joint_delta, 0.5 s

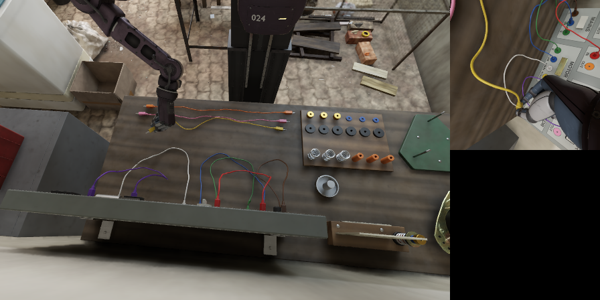R joints 36 82 -90 135 -15 -69 28, 344 -346 105, 35 -75 -56, 76 58 -30, 1, tips 12 30 105, 14 48 106, 6 38 53, -8 36 47, -18 35 43. Torso joints 788. Base. Camera 651 -64 739, -36 -6 -93, -9 100 -3

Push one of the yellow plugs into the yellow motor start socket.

R612459489469657689162499t504526488i504473487m500500500r500500500l500500500 T502 B500500500
